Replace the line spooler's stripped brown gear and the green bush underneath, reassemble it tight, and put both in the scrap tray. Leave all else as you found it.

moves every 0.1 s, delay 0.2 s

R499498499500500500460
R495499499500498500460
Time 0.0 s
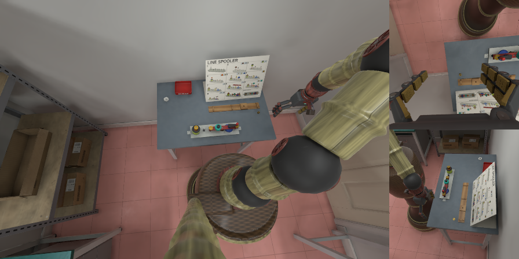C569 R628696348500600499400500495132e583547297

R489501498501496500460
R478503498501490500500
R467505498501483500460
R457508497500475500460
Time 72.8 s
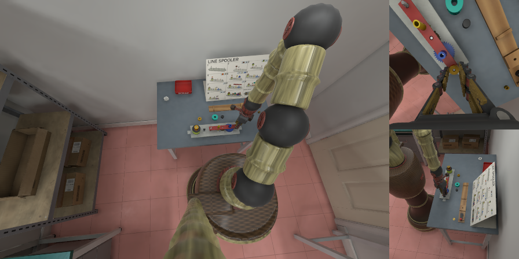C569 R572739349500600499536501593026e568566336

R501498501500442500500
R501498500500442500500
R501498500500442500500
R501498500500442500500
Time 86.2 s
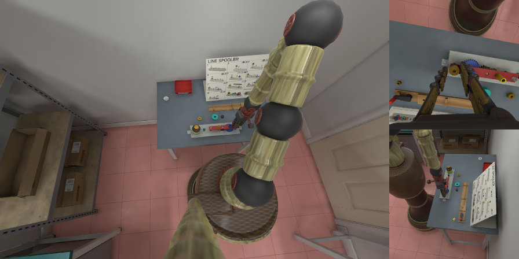C569 R572738349500600500405500470035e568565337

hold
hold
hold
hold
hold
hold
R499500497500500500500
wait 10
R499500497
hold
hold
hold
Re498504498
Re498504495
Re497505492
Re496505488
Re494506483
Re493507478
Re492508472
R499500497e490510465
Re488511458
R499499497e487511453
R499497497e486509451
R499494497e486507449
R499489497e485503446
R499484497e495488490
R498477493e485493444
R499480497e494485494
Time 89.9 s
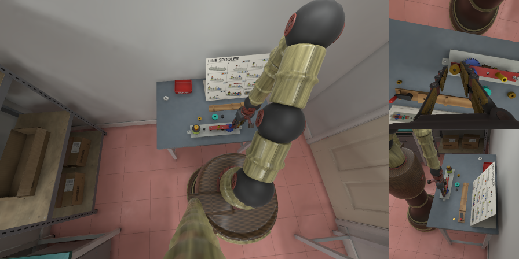C569 R572736349501600502405501470035e567563335

R498487495
R497484496
hold
hold
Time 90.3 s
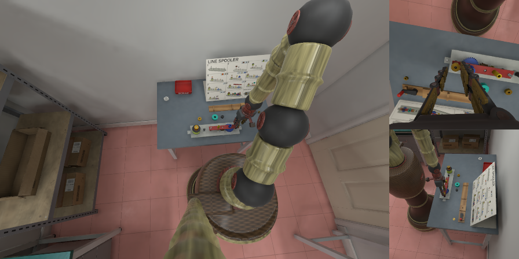C569 R573732350503600502405503470035e566560332

R494493497
hold
hold
hold
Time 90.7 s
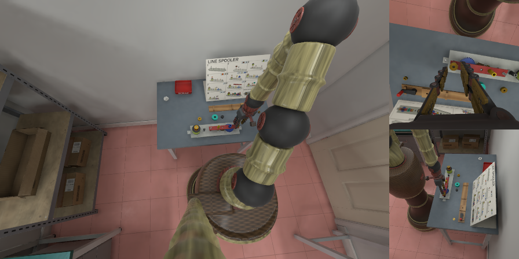C569 R571729348500600500405501470035e566557330

hold
R500498499
R500497500
R501497501
hold
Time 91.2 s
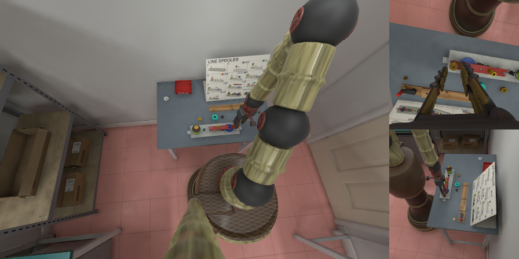C569 R571729348500600500405500470035e566557330

R500498500
hold
hold
hold
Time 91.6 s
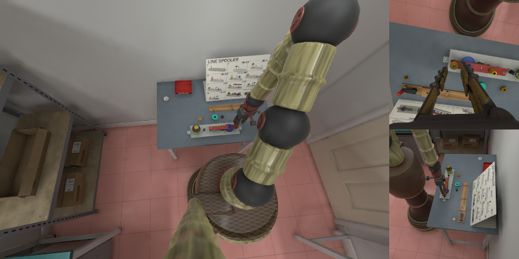C569 R572729349500600500405500470035e566557329

hold
R500498499e499502498
Re498503494
Re497504491
Re497504490
Re497505489
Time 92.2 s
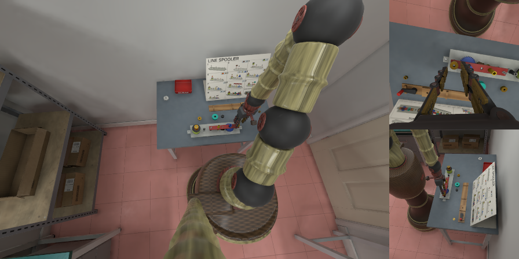C569 R572726349500600500405500470035e565554328

Re496505487
Re496506486
Re496506485
Re496507485
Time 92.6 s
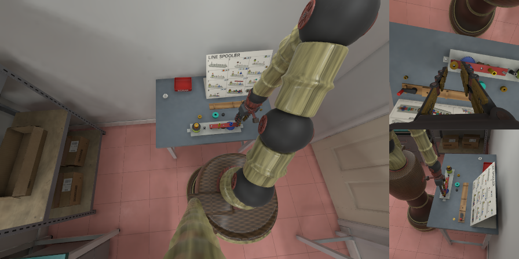C569 R572719349500600500405501470035e564548322

R500498499e496508485
Re496508485
Re496509485
Re496510485
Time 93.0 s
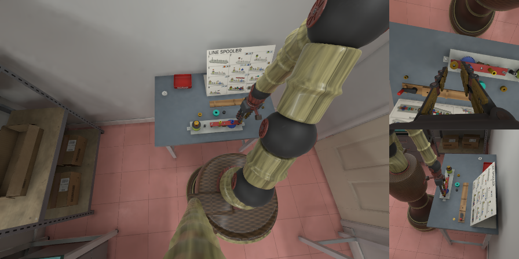C569 R572710349500600500405501470035e562542315

Re496510485
Re496510486
Re497509489
Re498508493
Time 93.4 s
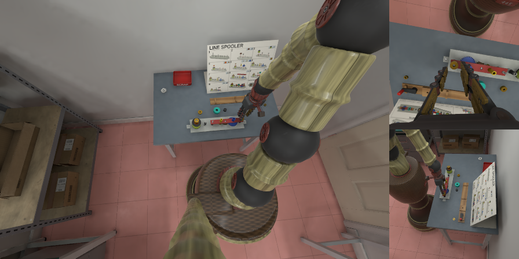C569 R572701349500600500405501470035e560537307

R500499500e498507496
R500500500e499506498
hold
hold
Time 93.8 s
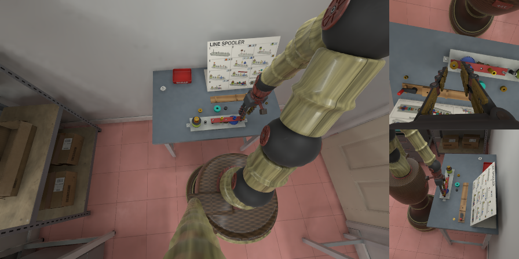C569 R572696350500600500405501470035e559534302

R500499499
hold
hold
R500500499500506501500
R500501499500514501500
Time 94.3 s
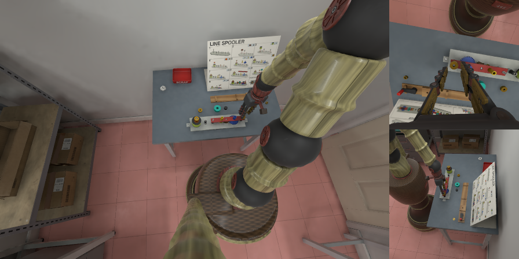C569 R572696350500600500405500470035e559534302

R500502499500525500500
R500503498500536500500
R500503498500545500500
R501503499500551500500
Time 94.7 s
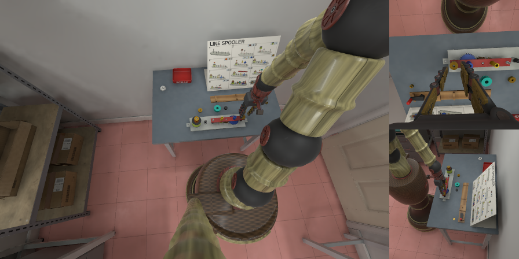C569 R572697350500600500400500498035e559535302

R500503499500554501500
R500504499501555501500
R501503499501554500500
R500503498500554500500
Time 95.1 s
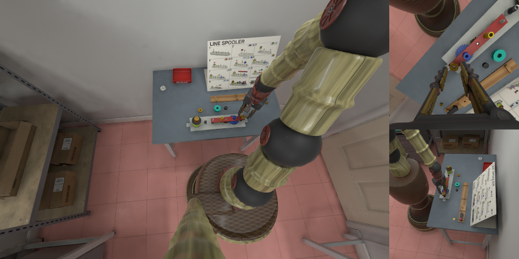C569 R572699349500600500426500568035e560536304

R500503499500554500500
R500503499500555500500
R500502499500555500500
R500503499500554500500
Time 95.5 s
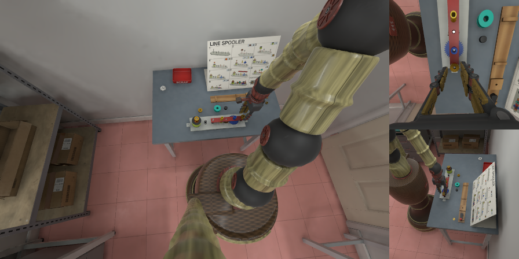C569 R572701349500600500499500600035e560537306

R500503499500554500500
R500503499501553500500
R500503499501548500500
R500503499500542500500
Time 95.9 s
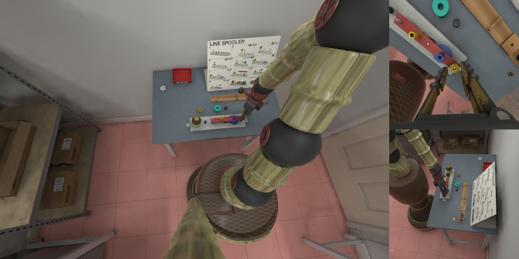C569 R572703349501600499572500569035e560538307

R500502499500535500500
R500502499500528500500
R500502499501519500500
R500502499501512500500
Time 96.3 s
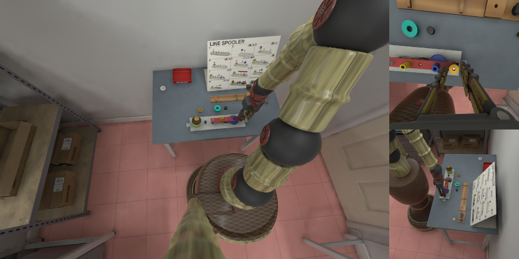C569 R572705349501600499598500517035e561540309

R500500499500506500500
R500499499
hold
hold
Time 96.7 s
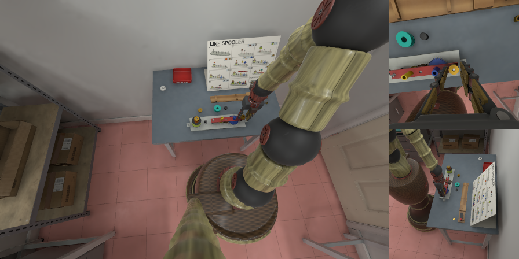C569 R572706349501600500600499501035e561540310

hold
R499500499
R499500500500500500484
R500500500
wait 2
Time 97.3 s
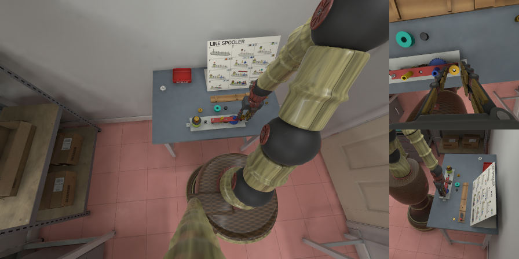C569 R572706350501600499600499502035e561541310

hold
hold
hold
hold
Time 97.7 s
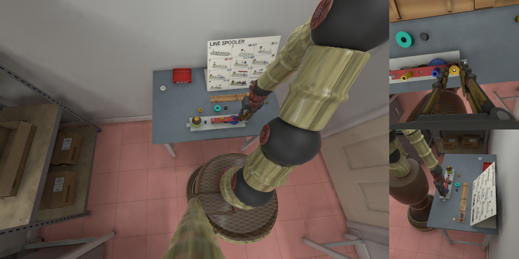C569 R572706349501600499600499502027e561541310

hold
R500498499500500500490
R500498499500496500500
R500498499500475500500
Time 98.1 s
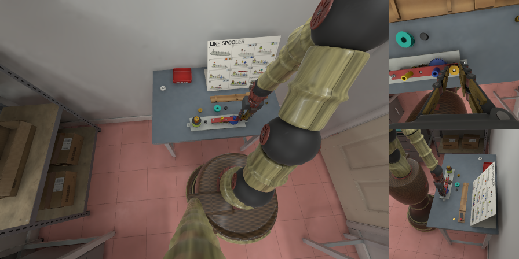C569 R572706349500600499600500502026e561541310

R500498499500453500500
R500498499500443500500
R500498499500441500500
R500498499500441500500
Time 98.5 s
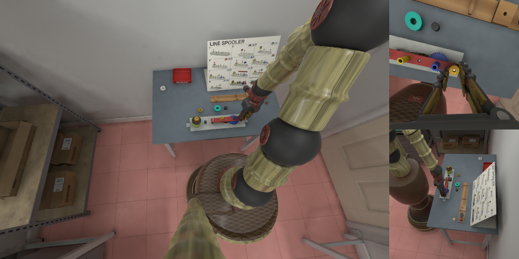C569 R572706349501600500588500547026e561541310

R500498499500441500500
R500498499500441500500
R499498499500441500500
R499498499500441500500
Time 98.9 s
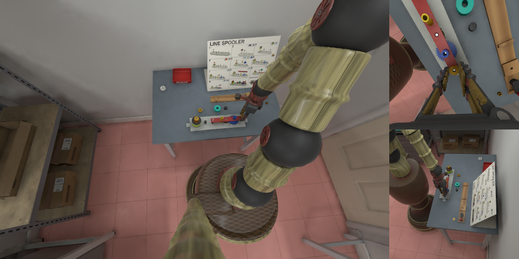C569 R572706349500600500520500598026e561541310

R499498499500441500500
R499498498500441500500e501500505
R499498498500440500500
R499498498500440500500
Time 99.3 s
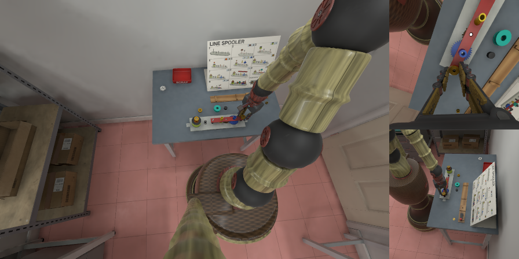C569 R572706350500600500437500578026e561541310

R499498498500441500500
R499498498500441500500
R499498498500441500500
R499498498500441499500
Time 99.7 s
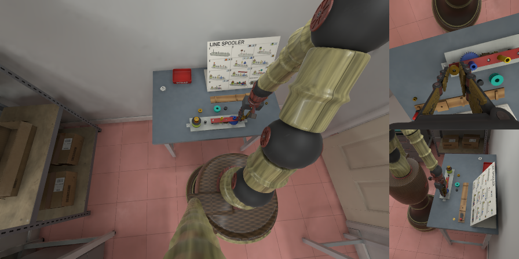C569 R572707350499600500400499500026e561541310

R500498498500441499500
R500498498500441500500
R500498498500440500500
R500498498500440499500
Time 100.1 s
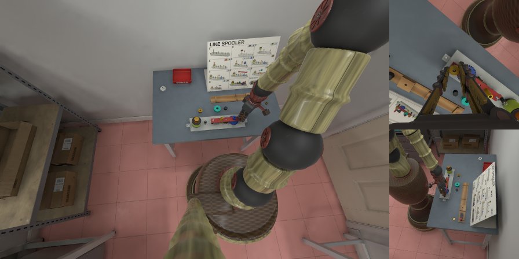C569 R572707350499600500437499423026e561542310

R500498498500441499500
R500498498500441500500
R500498498500441500510
R500498498500441500509
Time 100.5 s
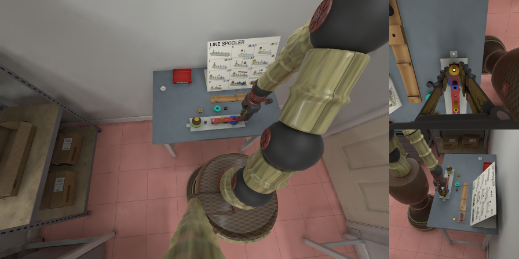C569 R572707350500600499520499402026e561542310

R500498498500445500500
R500498498500466500500
R500498499500493500500
R500499499501524500500
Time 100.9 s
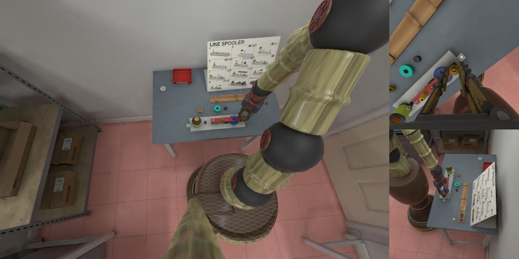C569 R572707349500600499585500448026e561542309

R500499499500547500500
R500499499500557500500
R501498500500559500500
R500499499500559500500
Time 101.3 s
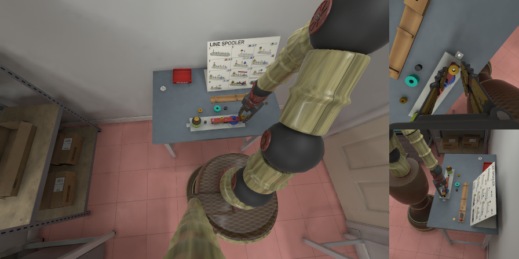C569 R572707349500600499556499417035e561542309

R500499499500559500500
R500498499500559500500
R500498499500559500500
R500498499501559500500
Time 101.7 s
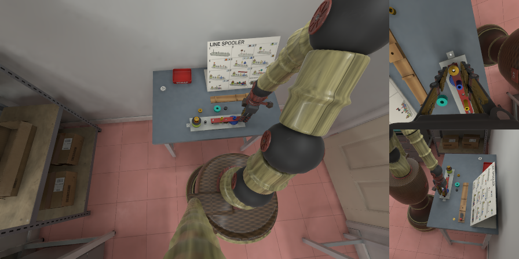C569 R572707349500600499471499404035e561542309

R500499499501559500500
R500499499500559501500
R500499500500559501500
R500498500500559500500
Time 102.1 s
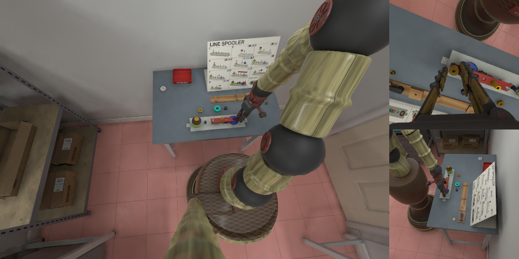C569 R572707349500600500408500462035e561542309

R500498499500559500500
R500498499500559500500
R500499499500559501500
R500499499500558501500
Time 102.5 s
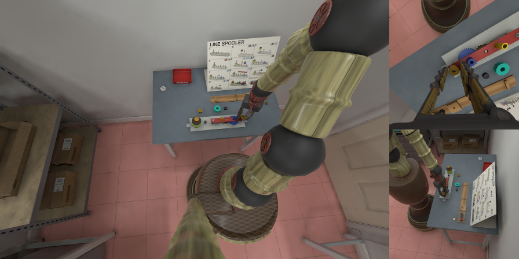C569 R572707350500600500412500548035e561542308

R500499498500558500500
R500498499500559500500
R500498499500559500500
R500498499500559500500
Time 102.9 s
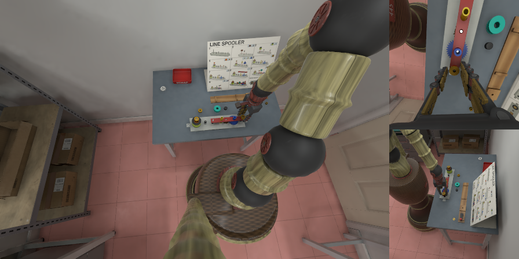C569 R572707349500600500480500598035e560542308

R500499499500559500500
R500499499501559500500
R500498499501559500484
R500498499500559500500
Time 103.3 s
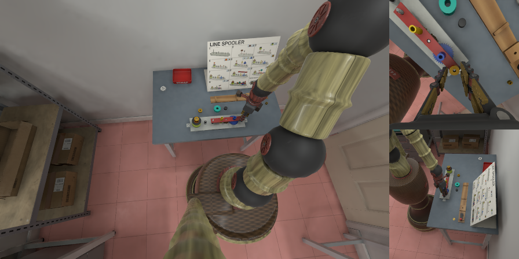C569 R572707350500600500564500577035e560542308

R500499499500555500500
R500499499500533500500
R500498500500506500500
R500498500500476500500
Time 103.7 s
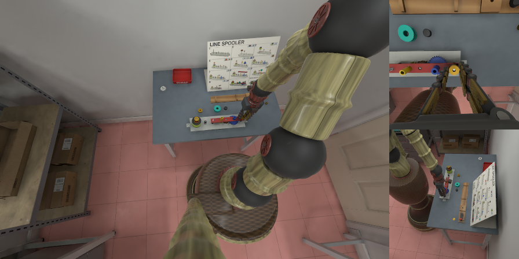C569 R572707349501600499600499507027e560542308

R500498500501453500500
R500498500501443500500
R499498500500441500490
R499498499500441500500
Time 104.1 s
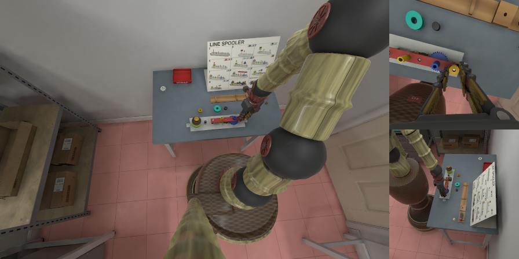C569 R572707350500600500588500548026e560542308

R499498499500441500500
R499498499500441500500
R499498499500441500500
R499498498500441500500
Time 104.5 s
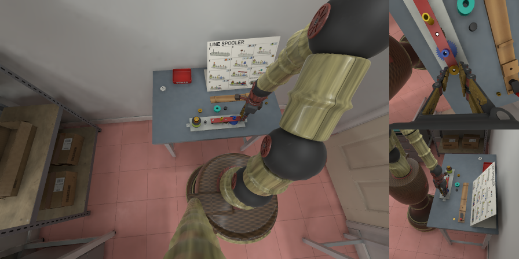C569 R572707350501600500518500598026e560542308

R499498498500441500500
R499498498500441500500
R499498498500441500500
R499498498500441500500
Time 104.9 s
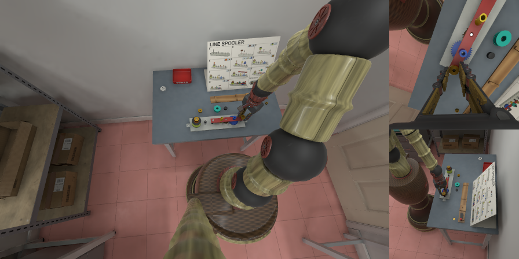C569 R572707350500600500436500576026e560543307

R499498497500441500500
R499498497500441500500
R499498497500441499500
R500498497500441499500
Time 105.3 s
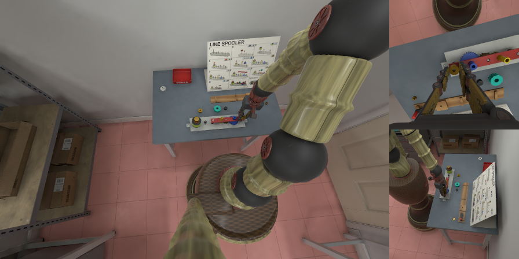C569 R572707350499600501400499499026e560543306

R500498497500441499500
R500498497500441499500
R500498497500445499500
R501498498500466499500
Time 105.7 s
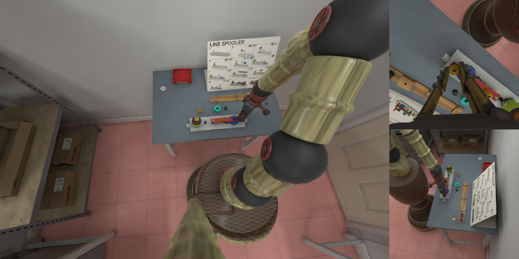C569 R572707350499600500438500422026e560543306

R501498498500488499500
hold
hold
R501498498500476500500
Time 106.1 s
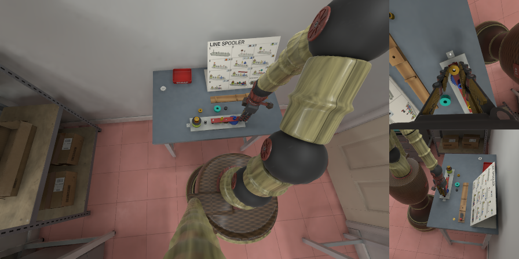C569 R572707350500600500475500403026e560543306

R501498498500451500500
R501498498500442499500
R501498498500442499510
R501498499500441500509
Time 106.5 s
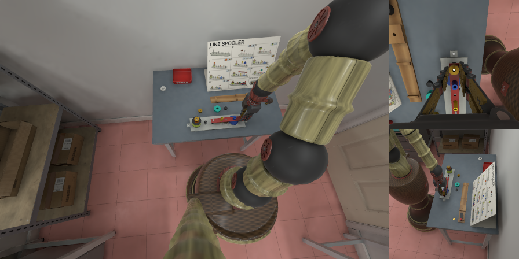C569 R572707350500600500521500402026e560543306

R501498499500445500500
R501498499500465499500
hold
hold
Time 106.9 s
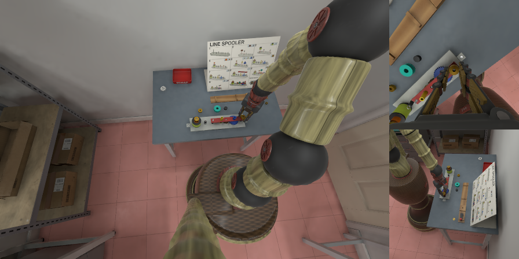C569 R572707350500600499586500448028e560543306

hold
hold
hold
R500499499500524501500
R500499499501549501500
